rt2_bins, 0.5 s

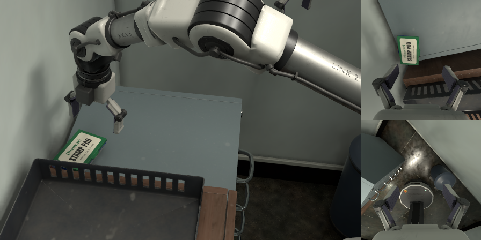R 661 -97 144, 0 0 -100, 0 -100 0, 96. L 596 576 148, 5 3 -100, -88 -48 -6, 96. Camera -175 959 942, 57 -46 -68, -61 -79 2

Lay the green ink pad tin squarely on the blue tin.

1 128 128 128 128 128 128 0 128 128 128 128 128 128 0
